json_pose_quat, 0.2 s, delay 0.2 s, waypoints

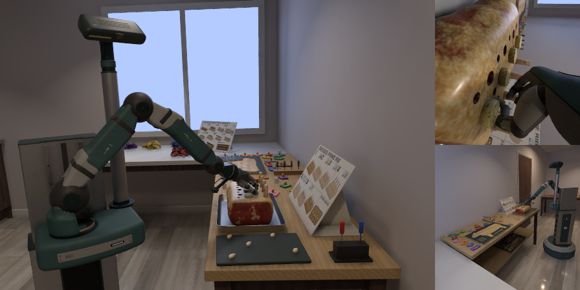R 92 690 130, 54 56 -63, -69 72 5, 6, tips 17 32 106, 18 62 108, 7 43 71. Base. Camera 1061 -60 559, -85 49 -19, 51 86 -3
{"arm": {"position": [0.092, 0.690, 0.130], "rotation": [0.391, -0.328, 0.840, 0.182], "gripper": 0.006, "thumb": [0.017, 0.032, 0.106], "index": [0.018, 0.062, 0.108], "middle": [0.007, 0.043, 0.071]}, "base": [0.000, 0.000, 0.000]}

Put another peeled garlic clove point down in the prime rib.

{"arm": {"position": [0.092, 0.690, 0.139], "gripper": 0.007, "thumb": [0.017, 0.029, 0.106], "index": [0.018, 0.064, 0.108], "middle": [0.007, 0.044, 0.073]}}
